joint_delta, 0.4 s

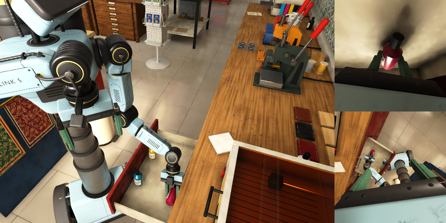R joints 112 -2 -88 73 111 -97 76, 414 81 1176, 0 0 -100, 0 -100 0, 110. L joints 0 -6 38 72 27 -58 82, 351 339 576, 45 -21 -87, 69 70 18, 43. Torso joints 316. Camera 826 94 1585, -69 31 -65, 40 91 1

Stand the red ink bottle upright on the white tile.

L428456494677479420529490
